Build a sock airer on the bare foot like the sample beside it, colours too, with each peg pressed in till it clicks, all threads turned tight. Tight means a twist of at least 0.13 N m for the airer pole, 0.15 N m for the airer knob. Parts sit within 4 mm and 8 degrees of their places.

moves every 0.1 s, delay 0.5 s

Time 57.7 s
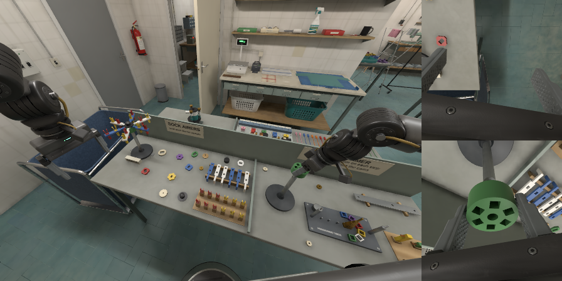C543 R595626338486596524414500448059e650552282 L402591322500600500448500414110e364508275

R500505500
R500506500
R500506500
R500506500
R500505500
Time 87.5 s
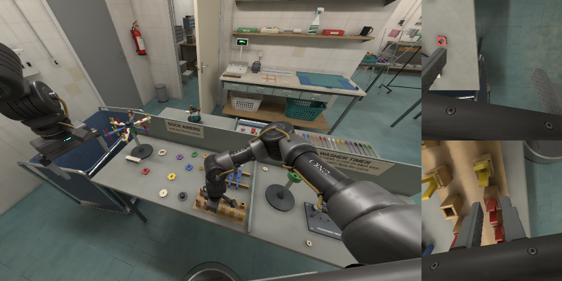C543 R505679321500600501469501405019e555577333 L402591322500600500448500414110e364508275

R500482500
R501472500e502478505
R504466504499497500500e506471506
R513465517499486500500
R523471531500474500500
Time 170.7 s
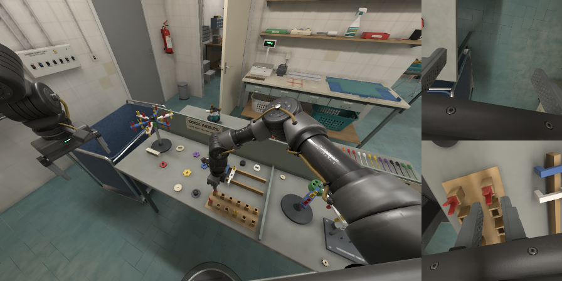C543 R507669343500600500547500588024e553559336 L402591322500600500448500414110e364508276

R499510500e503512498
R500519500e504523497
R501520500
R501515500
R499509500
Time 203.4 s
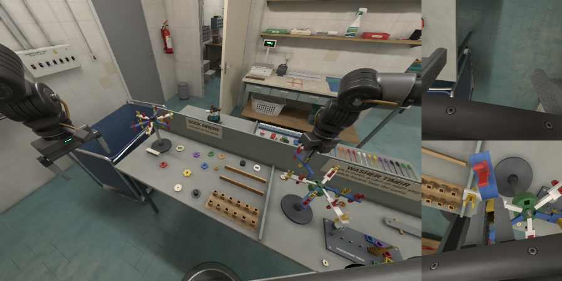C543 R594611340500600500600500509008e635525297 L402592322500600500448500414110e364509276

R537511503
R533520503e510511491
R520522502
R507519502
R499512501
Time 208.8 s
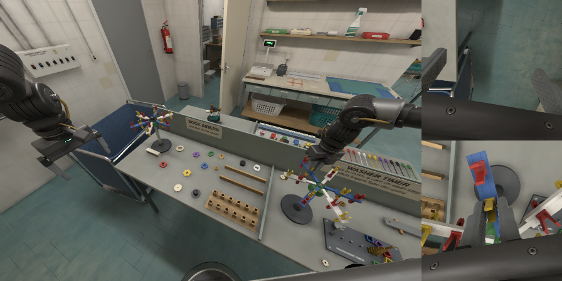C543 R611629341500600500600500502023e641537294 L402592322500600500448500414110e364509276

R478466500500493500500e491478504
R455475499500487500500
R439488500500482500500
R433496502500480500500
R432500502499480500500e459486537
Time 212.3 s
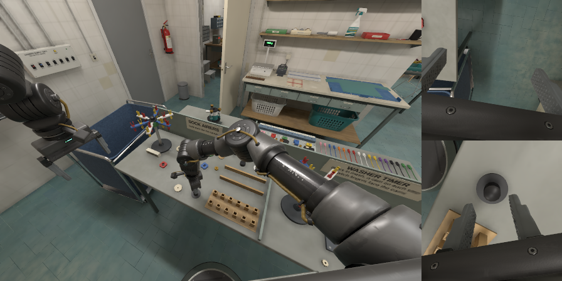C543 R479677344500600500464501593044e526573326 L402592322500600500448500414110e364509276

hold
R501500500
hold
R501500500
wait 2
R500512500
R500523500500499500500e496523491
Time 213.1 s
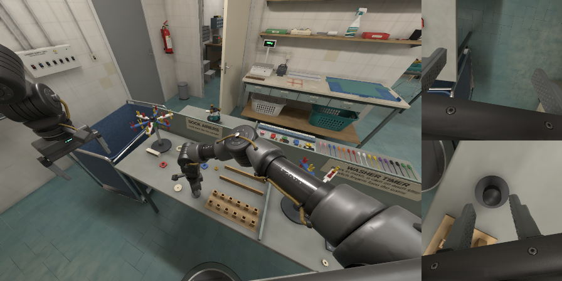C543 R479680344500600500464500593044e526576326 L402592322500600500448500414110e364509276

R500524499
R500517500
R500509501
R500503500
hold
hold
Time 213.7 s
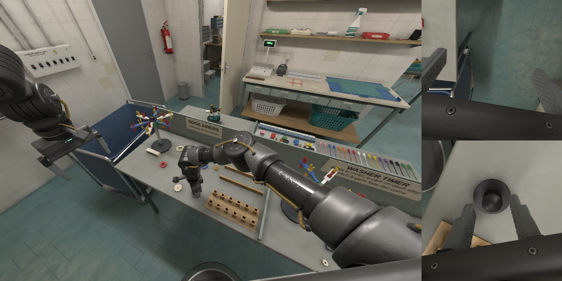C543 R479687344500600500464500593044e525582323 L402592322500600500448500414110e364509276

hold
R500500500500500500460
R500500500500500500460
R500500500500500500460
R501500500500500500460
R501500500500500500472
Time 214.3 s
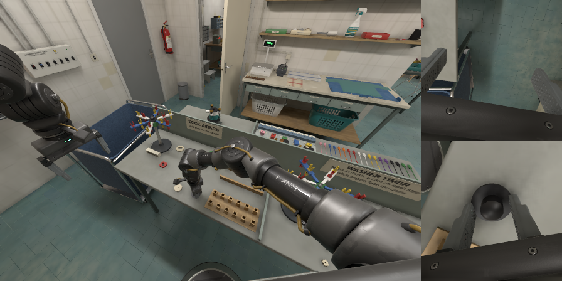C543 R479689345500600500464500593044e524584322 L402592322500600500448500414110e364509276

hold
R500495500
R500486500
R500473500
R500462500
R505453499
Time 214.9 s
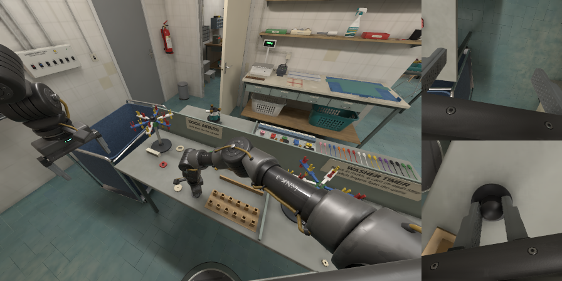C543 R479689345500600500464500593026e524584322 L402592322500600500448500414110e364509276

R514446498
R527446497
R541454495499499500500
R552462493
R557466493499499500500
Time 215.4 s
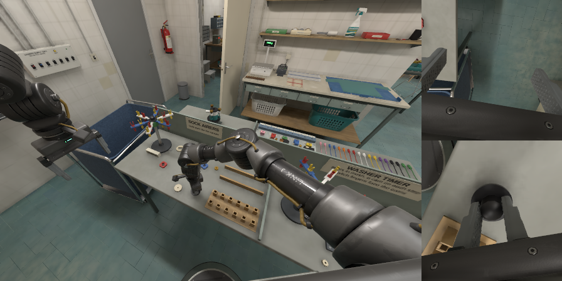C543 R479677345500600501464500593026e529573328 L402592322500600500448500414110e364509276

R558467493
R558468493
R558467493499499499500e556466496
R556468492e552463491
R557467492499499500500e555465486
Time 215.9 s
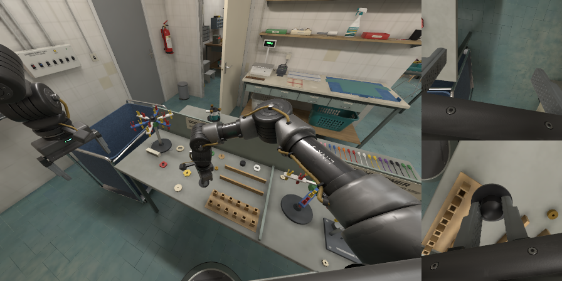C543 R497653342500600501463499593026e555555336 L402592322500600500448500414110e364509276

R558468492499499500500e558473482
R557468493
R558469492499499499500
R558470493e553473468
R559473492499498500500e552472462
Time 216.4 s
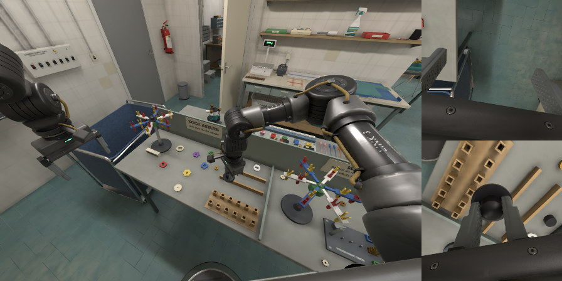C543 R527635338500600501461499592026e585538333 L402591322500600500448500414110e364508275

R561479492
R564488491500499499500
R565496492500499499500
R565499493
R565501493
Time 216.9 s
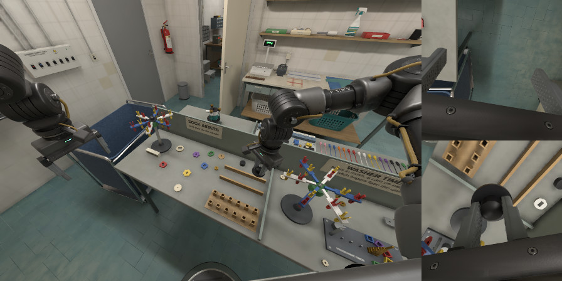C543 R556619335500600500460500591026e613526317 L402592322500600500448500414110e364509275

R564502492500499499500e537516455
R559504492e529516460
R550505494500499499500e522515467
R539505495
R528504497
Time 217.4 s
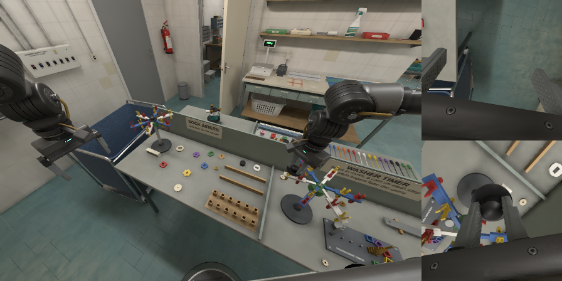C543 R585615331499600500457500590026e634528299 L402592322500600500448500414110e364509276

R516503499
R509501500
hold
hold
R500500500
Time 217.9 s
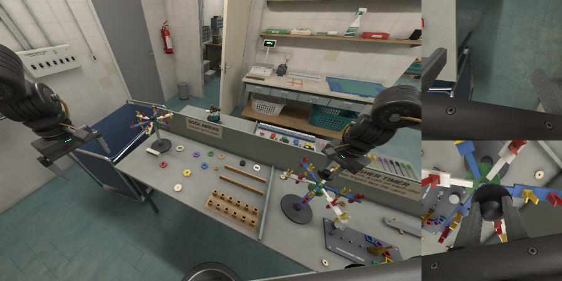C543 R613617327499600500456500590026e649537280 L402592322500600500448500414110e364509276

hold
hold
R487503494
R476507488e497495505
R479513489e497498506
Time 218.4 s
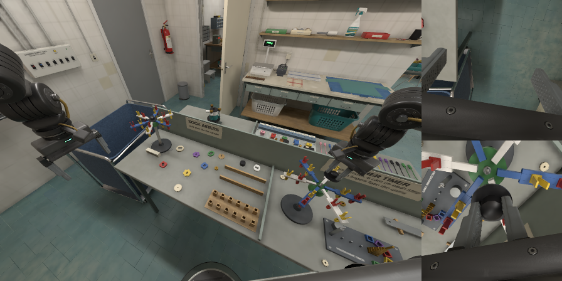C543 R618618326500600500456500590026e650539277 L402592322500600500448500414110e364509276

R490516495
R497514499
R501508500
hold
R500501500
hold
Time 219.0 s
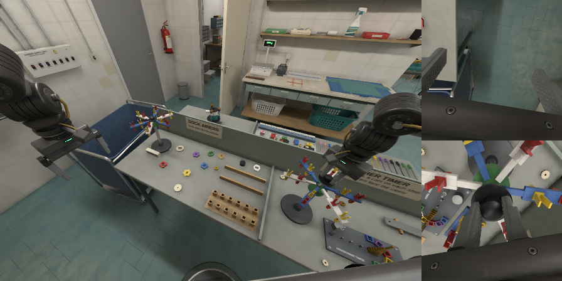C543 R612621323501600500456500590026e649538279 L402592322500600500448500414110e364509276

hold
hold
hold
hold
R500502499
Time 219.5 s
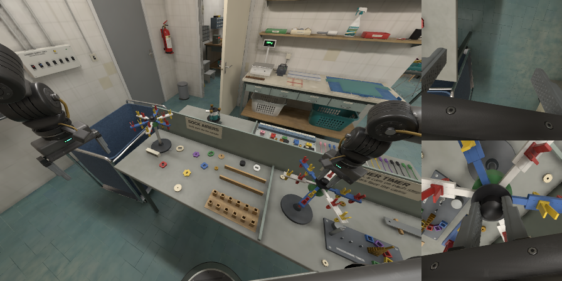C543 R611625323500600500456500590026e649539280 L402591322500600500448500414110e364509276

R500504499
R500505499
R500506500
R500506500
R500504500
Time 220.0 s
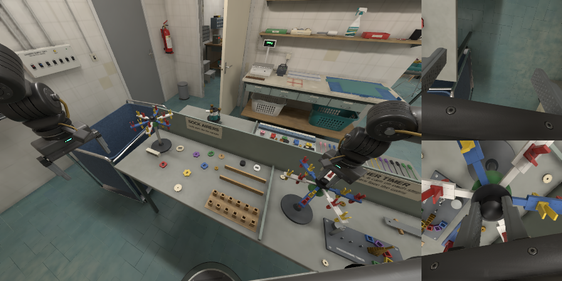C543 R611625323500600500456500590026e649539280 L402592322500600500448500414110e364509276

hold
hold
hold
R500502500500523500500
R500502500500547500500
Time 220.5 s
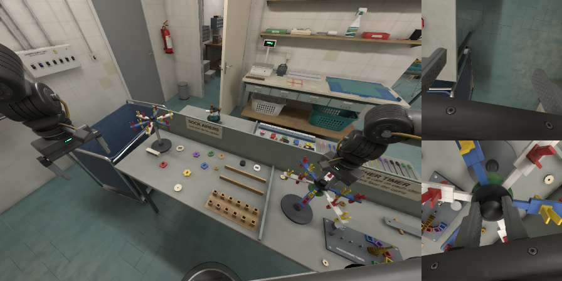C543 R611627323500600500456500590026e649540280 L402592322500600500448500414110e364509276

R500502500500560500500e501502500
R500502500500561500500
R500502500500561500500e500499500
R500502500500560500500
R500502500500560500500
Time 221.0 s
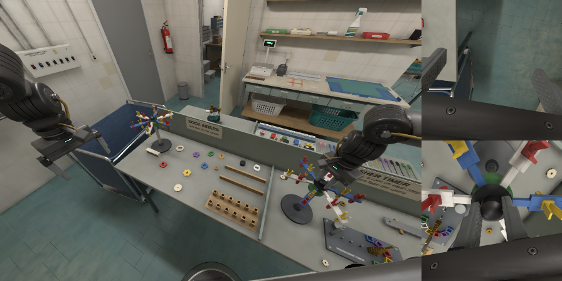C543 R611627323500600500486500599026e649541280 L402592322500600500448500414110e364509276

R500502499500561500500
R500502499500562500500e501501499
R500502499500560500500
R500502500500561500500
R500502499500561500500e500501500
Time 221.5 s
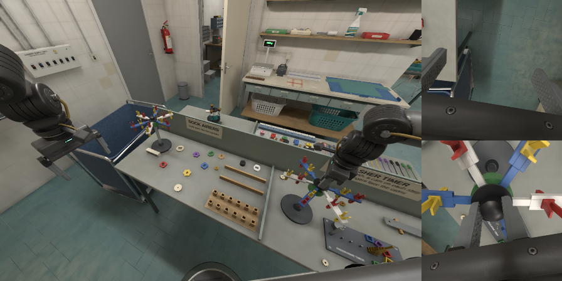C543 R611627323500600500573500568026e649541280 L402592322500600500448500414110e364509276

R500502499500561500500
R500502500500560500500
R500502500500561500500e500500500
R500502499500561500500
R500502499500561500500
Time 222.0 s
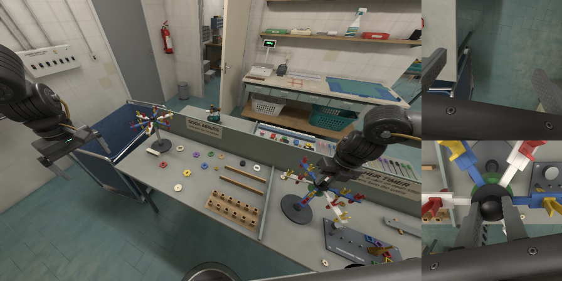C543 R611628323500600500590500457026e650542280 L402592322500600500448500414110e364509276

R500502500500560500500
R500502500500561500500e499498501
R500502500500561500500
R500502500500560500500
R500502500500561500500
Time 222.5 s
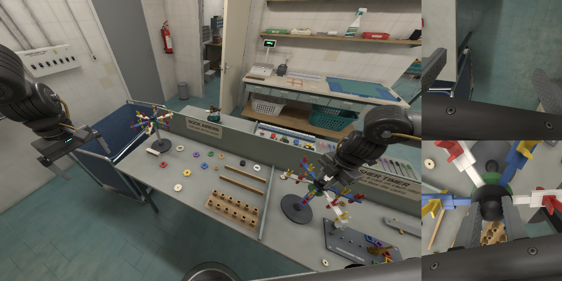C543 R611628323500600500505500400026e650542280 L402592322500600500448500414110e364509276

R500502500500560500500e500501501
R500502500500560500500
R500502500500561500500
R500502500500557500500e500500500
R500502500500537500500
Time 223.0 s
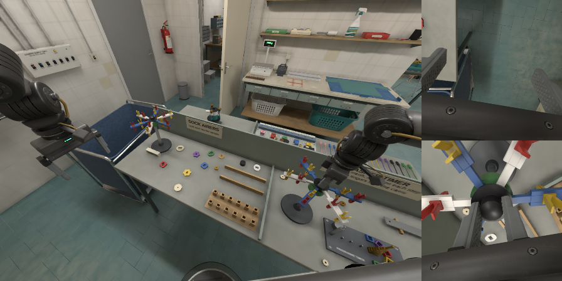C543 R611627323500600500414500449026e650542280 L402591322500600500448500414110e364508276

R500502500500515500500
hold
hold
R500500500
hold
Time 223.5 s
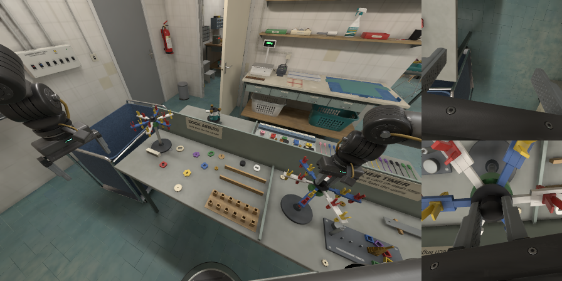C543 R611627323500600500408500540026e650542280 L402592322500600500448500414110e364509276

hold
hold
R500500500500500500511
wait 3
R500500500500498500500
R500500500500480500500
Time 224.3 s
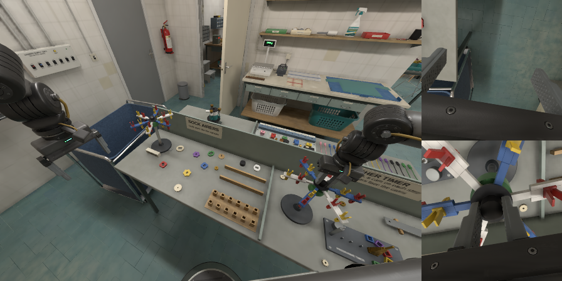C543 R611627323500600500409500542026e649542280 L402591322500600500448500414110e364508276

R500500500500457500500
R500500500500442500500
R500500499500439500500e500498499
R500499499500438500500
R500499500500439500500
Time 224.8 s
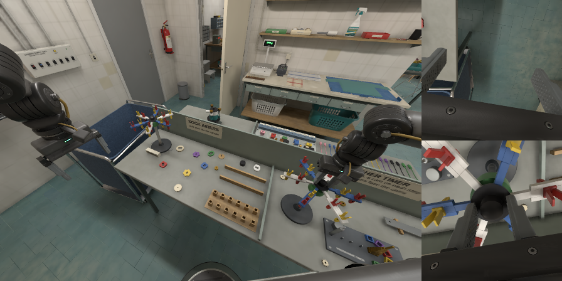C543 R611628323500600500408500539037e649542280 L402591322500600500448500414110e364508276

R500500500500439500500
R500500500500438500500e500497500
R500500500500438500500
R500500500500438500500
R500500500500439500500
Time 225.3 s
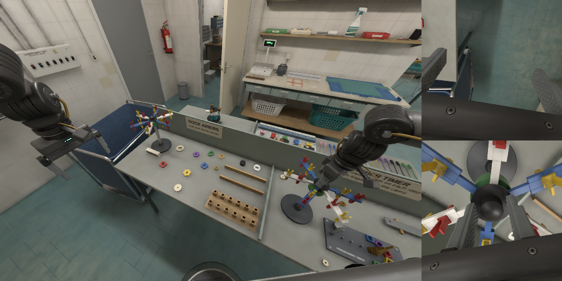C543 R611627323500600500413500450037e650542280 L402591322500600500448500414110e364508275

R500500500500438500500e500498500
R500500500500438500500
R500500500501438500500
R500500500500438500500e500497500
R500500499500438500500
